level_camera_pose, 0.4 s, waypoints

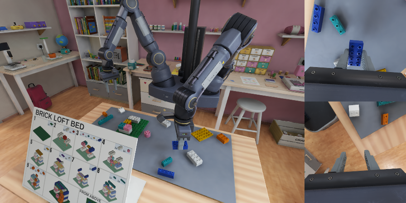R -266 428 875, 0 100 0, -74 0 -68, 45. L 116 486 460, 0 100 0, -1 0 100, 30. Base. Camera 557, 0 51 86, 100 0 0
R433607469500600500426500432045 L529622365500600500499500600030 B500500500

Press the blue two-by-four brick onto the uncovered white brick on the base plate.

L503621392500600500518500598000
